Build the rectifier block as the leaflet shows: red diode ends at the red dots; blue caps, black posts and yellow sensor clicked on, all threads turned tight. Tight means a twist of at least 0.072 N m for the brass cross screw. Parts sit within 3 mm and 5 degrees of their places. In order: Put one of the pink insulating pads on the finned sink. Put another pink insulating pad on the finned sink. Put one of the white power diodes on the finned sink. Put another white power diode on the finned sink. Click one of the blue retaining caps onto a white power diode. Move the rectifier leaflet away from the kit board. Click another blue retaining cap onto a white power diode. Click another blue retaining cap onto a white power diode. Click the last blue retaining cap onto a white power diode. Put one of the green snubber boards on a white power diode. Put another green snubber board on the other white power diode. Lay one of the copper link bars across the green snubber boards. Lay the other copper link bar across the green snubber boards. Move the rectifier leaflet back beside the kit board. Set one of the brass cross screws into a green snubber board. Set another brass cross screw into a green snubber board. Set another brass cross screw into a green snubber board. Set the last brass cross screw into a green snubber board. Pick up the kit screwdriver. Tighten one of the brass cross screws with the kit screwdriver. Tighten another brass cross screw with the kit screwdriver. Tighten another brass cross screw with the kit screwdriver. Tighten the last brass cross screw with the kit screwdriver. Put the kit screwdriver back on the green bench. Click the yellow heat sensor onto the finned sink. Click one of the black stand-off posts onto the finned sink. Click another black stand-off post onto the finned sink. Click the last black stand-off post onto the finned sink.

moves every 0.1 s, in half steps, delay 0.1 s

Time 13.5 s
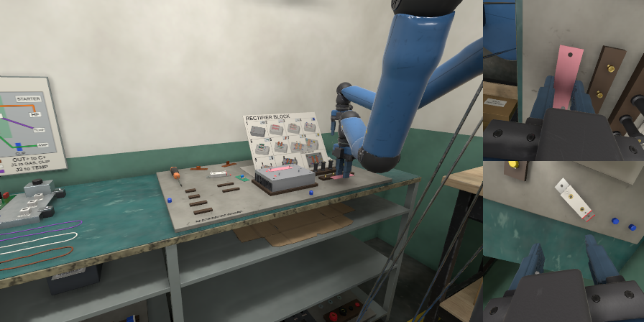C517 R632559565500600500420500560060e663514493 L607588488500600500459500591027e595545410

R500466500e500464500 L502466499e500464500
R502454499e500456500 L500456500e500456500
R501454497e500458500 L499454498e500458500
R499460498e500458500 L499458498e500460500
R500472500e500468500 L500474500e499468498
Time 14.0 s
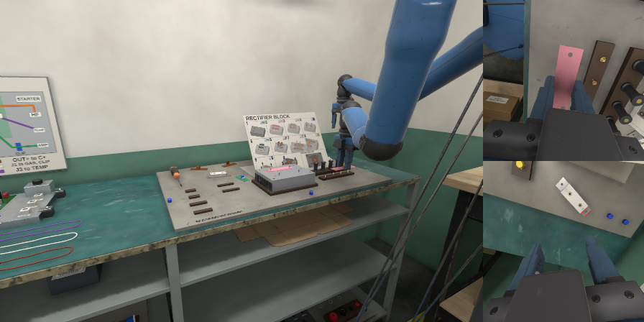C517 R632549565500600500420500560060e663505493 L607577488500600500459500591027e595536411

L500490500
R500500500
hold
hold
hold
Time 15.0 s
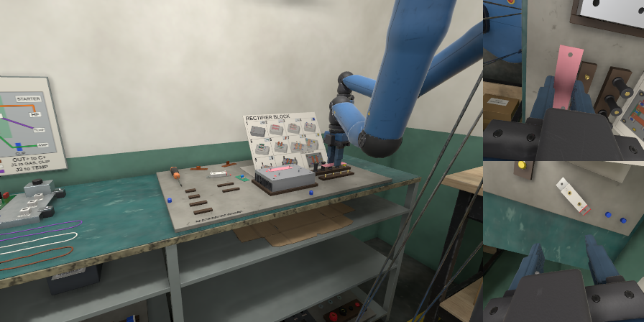C517 R632547566500600500420500560060e663501493 L593574485500600500459500591027e592533407

L378488472
L378490472498500501500
L382492474
L392496478
L409502481
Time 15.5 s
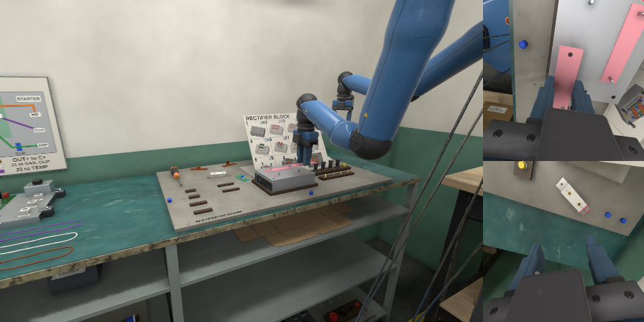C517 R632547566500600500420500560060e663501493 L563571478501600500458500591027e585533405

L440514486
L470522492
L489516496
hold
L501500502
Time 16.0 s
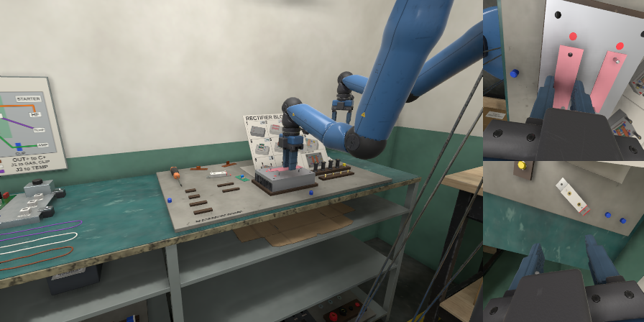C517 R632547566500600500420500560060e663501493 L548575475500600500459500591027e582533405

hold
L500500500
L500502500
L500506500
L502510499
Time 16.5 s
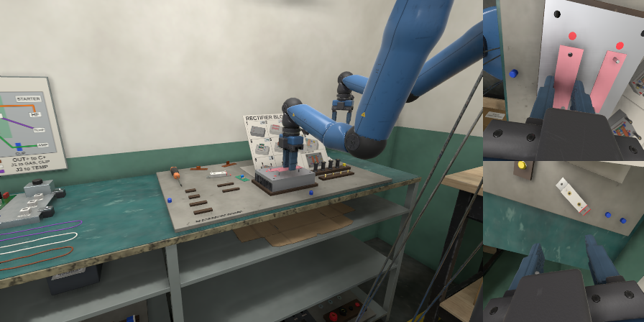C517 R632547566500600500420500560060e663501493 L548575475500600500459500591027e582533405

L502510499
L500512500
L500512500
L500516500
L500514500
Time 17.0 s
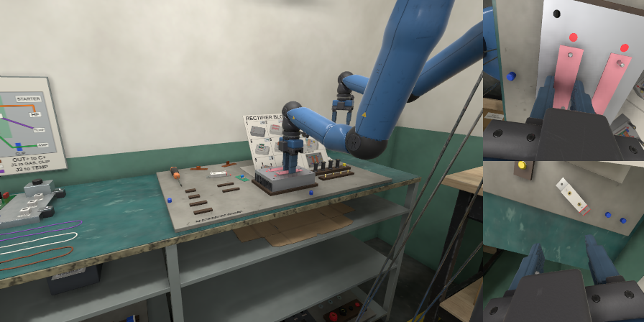C517 R632547565500600500420500560060e663501493 L548579475500600500459500591027e582533405

hold
hold
L500500500500500500511
hold
hold
hold
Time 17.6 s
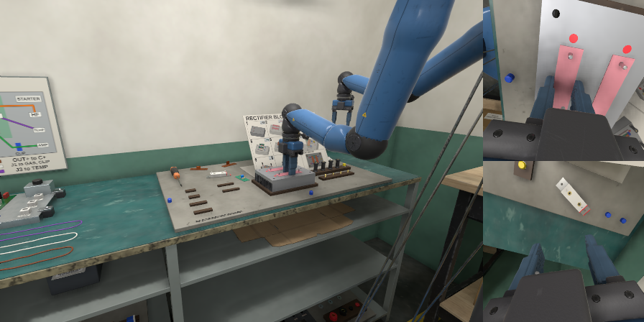C517 R632547565500600500420500560060e663501493 L548580475500600500459500591028e582533404

hold
hold
R505500497500506500484 L501496502500504500500
R527508487500536500500 L507478506504520500500
R556516473500568500500 L516454510510540502500
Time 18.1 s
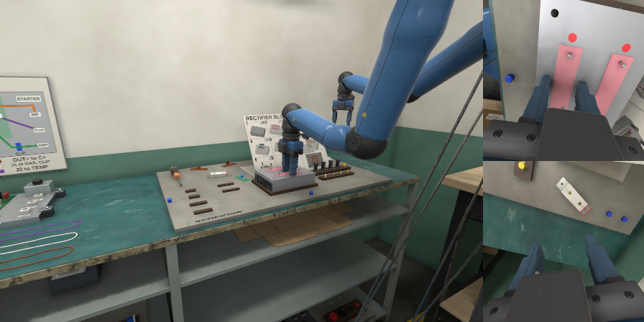C517 R632547565500600500421500562060e663502493 L548580476500600500460500592038e582533404

R584524458498580501500 L534434521513560505500
R606528448501582502500 L551422533516572506500
R615532443500584500500 L562418542517574508500
R615534443498584501500 L565416544516574510500
R614534446501582502500 L565416544518576514500
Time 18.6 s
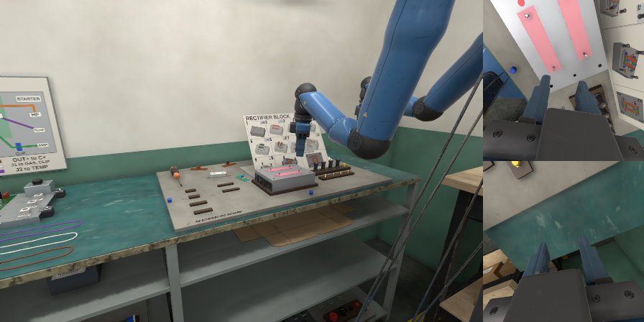C517 R659554552500600501491499600044e676518480 L561560484499599515522486596038e584533405

R612534447503582501500 L564418547521574517500
R613532444499582498500 L563420548522572518500
R617532442495584498500 L561422544522572523500
R617534442496584500500 L556430538519572526500
R615534443498582501500 L546442531516572528500
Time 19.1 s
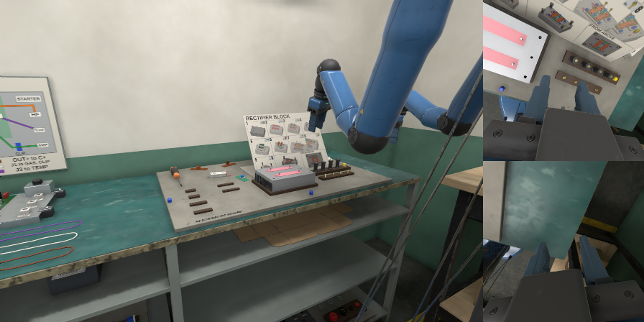C517 R690563536500600501565500576044e690529462 L578537496497593536582482554038e587532412

R613532444499582498500 L534456526509570529500
R610532448499582498500 L524470517504564527500
R599528453499584498500 L511484508501540517500
R584524458499584498500 L503496501
R562518468500582500500
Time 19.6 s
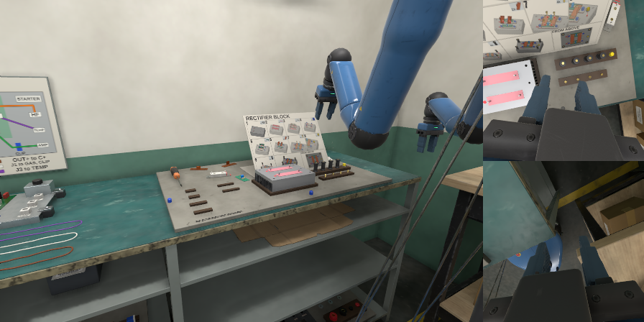C517 R719572522500600500600500506044e696533448 L585529501498590543600500505038e590530417

R543512479500576500500 L499500498500500500500
R522506490499548498500
R507502497
hold
hold
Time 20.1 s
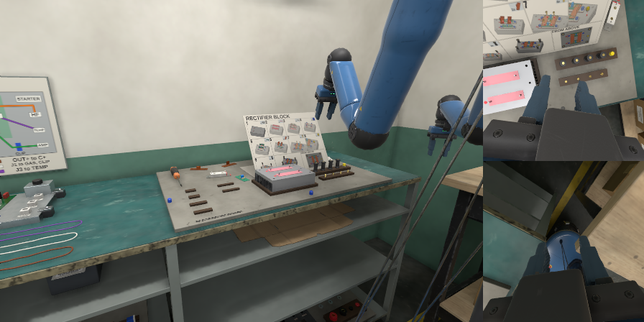C517 R727574518500600500592500462044e698533445 L585529501498590543600500505038e590530417

L500500500
R500498500
hold
R500498500
R500498500
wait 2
B500500503
B500502510
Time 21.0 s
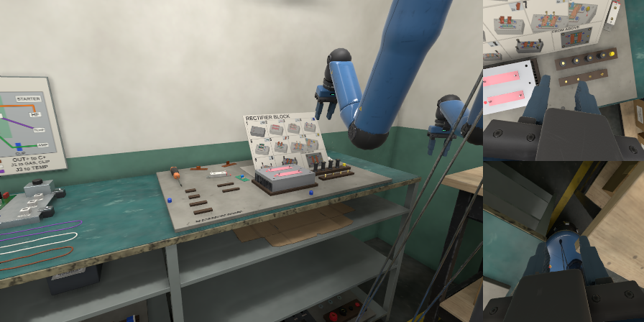C517 R727574518500600500593500463044e698533446 L585529501498590543600500505038e590530417

B501504520
B502505531
B502507542
B502509551
B502510559
